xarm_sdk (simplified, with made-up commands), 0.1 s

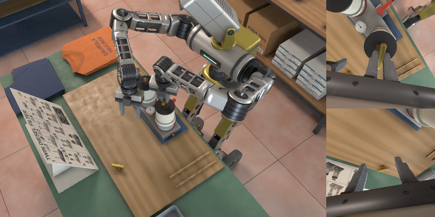R 492 -90 186, 23 16 -96, -56 83 1, 59. L 361 -14 251, -5 -4 -100, -52 85 -1, 11. Base. Camera 849 550 1262, -37 -43 -82, -74 67 -2
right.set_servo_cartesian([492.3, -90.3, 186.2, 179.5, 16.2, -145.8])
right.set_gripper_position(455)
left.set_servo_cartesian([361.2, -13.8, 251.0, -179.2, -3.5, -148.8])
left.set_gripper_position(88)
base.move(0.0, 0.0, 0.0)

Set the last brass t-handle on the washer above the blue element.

right.set_servo_cartesian([543.5, -63.1, 154.3, 180.0, 22.8, -144.9])
right.set_gripper_position(525)
left.set_servo_cartesian([361.3, -13.1, 246.2, -179.3, -3.5, -148.8])
left.set_gripper_position(3)
